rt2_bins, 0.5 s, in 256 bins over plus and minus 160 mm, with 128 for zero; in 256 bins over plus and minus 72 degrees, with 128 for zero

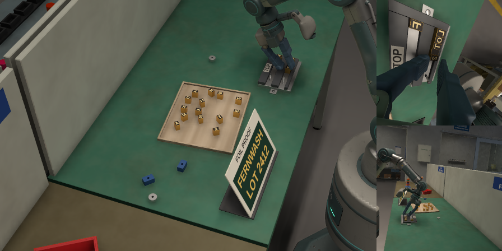R 274 -404 55, -45 18 -88, -82 30 48, 22. Base. Camera 547 1064 1225, 3 -71 -70, -100 -2 -3

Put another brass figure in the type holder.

0 185 168 149 126 124 111 192 128 128 128
